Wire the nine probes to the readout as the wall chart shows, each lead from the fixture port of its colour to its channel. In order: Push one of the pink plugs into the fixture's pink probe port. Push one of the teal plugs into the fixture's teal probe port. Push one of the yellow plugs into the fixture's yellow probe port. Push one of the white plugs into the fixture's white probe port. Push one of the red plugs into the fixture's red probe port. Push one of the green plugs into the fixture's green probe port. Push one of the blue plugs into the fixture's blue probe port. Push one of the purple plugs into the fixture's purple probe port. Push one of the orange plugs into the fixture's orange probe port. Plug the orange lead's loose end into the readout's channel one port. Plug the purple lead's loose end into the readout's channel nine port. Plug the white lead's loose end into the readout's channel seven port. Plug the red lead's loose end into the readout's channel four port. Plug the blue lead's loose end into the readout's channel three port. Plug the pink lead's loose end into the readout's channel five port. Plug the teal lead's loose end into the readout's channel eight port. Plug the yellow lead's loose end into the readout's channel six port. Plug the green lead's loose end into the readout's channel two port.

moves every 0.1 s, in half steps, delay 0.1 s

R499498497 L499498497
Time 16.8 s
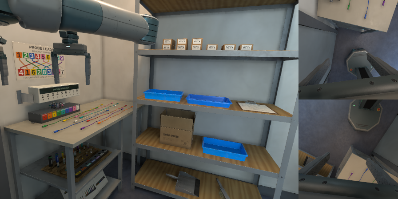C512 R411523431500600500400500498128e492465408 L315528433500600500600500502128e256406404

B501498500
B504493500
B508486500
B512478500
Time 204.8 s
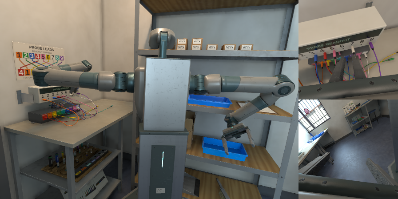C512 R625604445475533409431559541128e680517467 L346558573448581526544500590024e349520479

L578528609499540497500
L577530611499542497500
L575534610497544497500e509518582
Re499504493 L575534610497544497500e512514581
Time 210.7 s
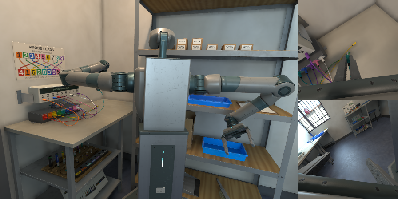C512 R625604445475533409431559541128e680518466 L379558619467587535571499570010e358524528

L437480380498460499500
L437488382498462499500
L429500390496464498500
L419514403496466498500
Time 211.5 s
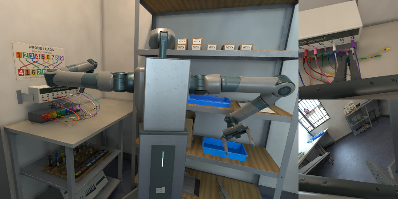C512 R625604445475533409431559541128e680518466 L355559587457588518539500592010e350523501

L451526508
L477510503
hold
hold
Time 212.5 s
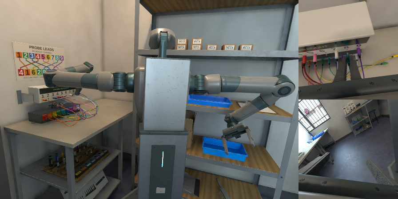C512 R625604445475533409431559541128e680518466 L344565589456588516534500594010e350524499

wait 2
L494496500
L486496503502500501500
L478496506
L473498508
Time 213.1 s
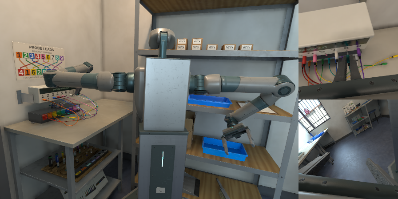C512 R625604445475533409431559541128e680518466 L343565589456588516534500594010e350524499

L470498509
L470498509
L473498508
hold
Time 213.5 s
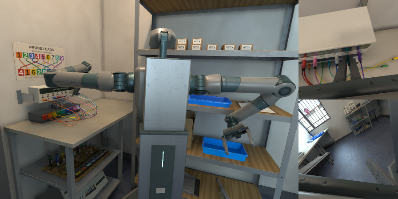C512 R625604445475533409431559541128e680518466 L340565590457589515534500594010e350524499

hold
hold
L493498501
L503498497
L506498496
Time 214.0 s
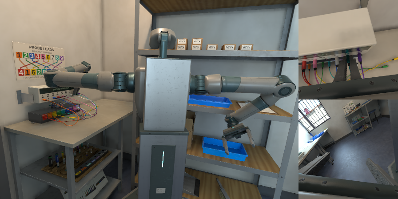C512 R625604445475533409431559541128e680518466 L340565590457589515534500594010e350524500

hold
hold
hold
L503496497500500500517
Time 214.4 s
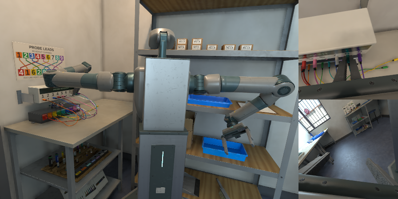C512 R625604445475533409431559541128e680518466 L340565590455588516534500594010e350524499

hold
hold
hold
L506486496
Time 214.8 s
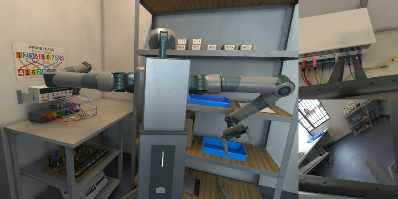C512 R625604445475533409431559541128e680518466 L340565590455588516534500594027e350524499

L516464492
L534438492500504500500
L552420496501510498500
L571424512499518497500
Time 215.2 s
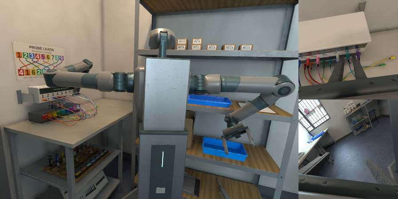C512 R625604445475533409431559541128e680518466 L344558589455588517535500594027e350523500

L586442534499526497500e512486555
L592468560499532497500e517488568
L590492579497538497500
L581512591497540497500
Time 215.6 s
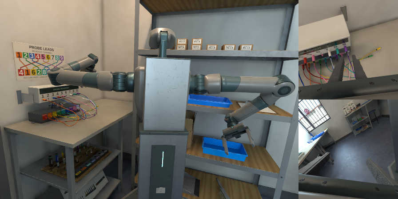C512 R625604445475533409431559541128e680517466 L358549597460589524550499587027e352521508

L569524594497542497500
L556534595497542497500
L543540594499542497500
L532546594499544497500
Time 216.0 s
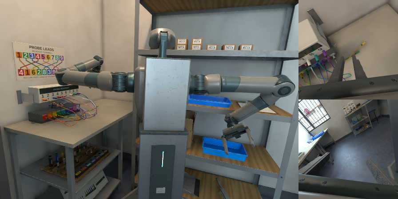C512 R625604445475533409431559541128e680518466 L370553614469590530570500571027e355522521

L520554591499544497500
L508560588499544497500
L497568585499542497500
L487574583498542499500
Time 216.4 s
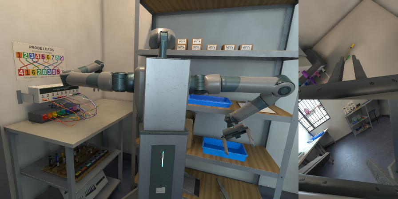C512 R625604445475533409431559541128e680518466 L374563631480591535587500550027e359526530

L479582582498542499500
L475586576498540499500
L473594569498538499500
L476596557500532500500
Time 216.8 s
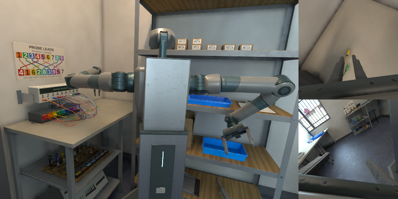C512 R625604445475533409431559541128e680518466 L370578645490592537596500527027e363531537

L480600542500524500500
L487580525502516501500
L494548510
hold
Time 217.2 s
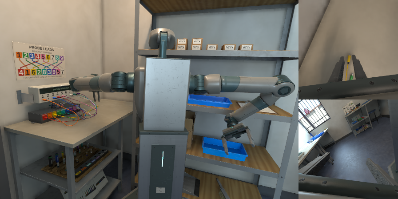C512 R625604445475533409431559541128e680518466 L368593652496593537599499513027e367537543

hold
hold
hold
L496526498497502501500
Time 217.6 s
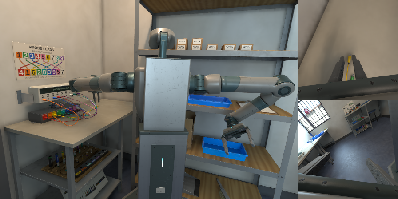C512 R625604445475533409431559541128e680518466 L367596653496592538599500512027e367538542

L497552497
L497566497
L499554497
L499532497
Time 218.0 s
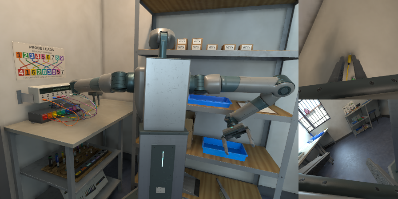C512 R625604445475533409431559541128e680518466 L367604653496593537599500511027e368541543

hold
hold
L501500498
hold
L501500498500502500473
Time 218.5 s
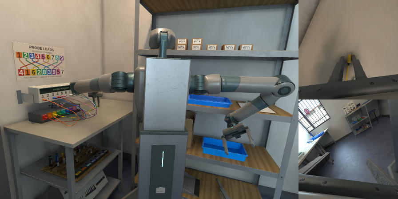C512 R625604445475533409431559541128e680518466 L367607653496593537599500511027e368543543

hold
hold
hold
hold
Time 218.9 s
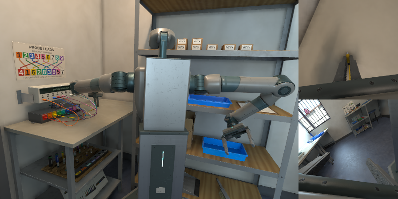C512 R625604445475533409431559541128e680518466 L367607653496593537599500510010e368543543

hold
L504466495500498500500
L514432493
L535402484
L558398470
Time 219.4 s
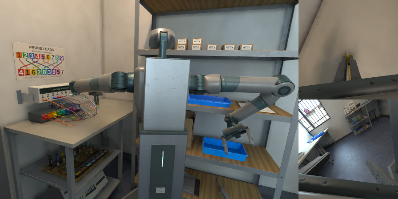C512 R625604445475533409431559541128e680518466 L368600652496593537599500511010e367541542

L582418459
L603446450
L613472443e489488485
L618488437e492494488
